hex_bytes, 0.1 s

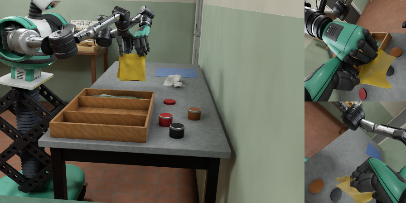R -145 262 1541, 0 100 -1, 7 1 100, 0, tips 14 37 126, 22 51 126, 2 50 126, -13 48 122, -27 49 109. L -46 259 1533, 19 97 -11, 44 2 90, 0, tips 15 -40 124, 21 -55 126, 5 -54 126, -12 -47 122, -28 -49 109. Base. Camera 1325, 1 32 95, 100 -3 0

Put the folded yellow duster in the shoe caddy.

800800800800800800FFF800800800800800800800800800800800800800800800800800800800800800FFF8008008008008008008008008008008008008008008008076B37FF
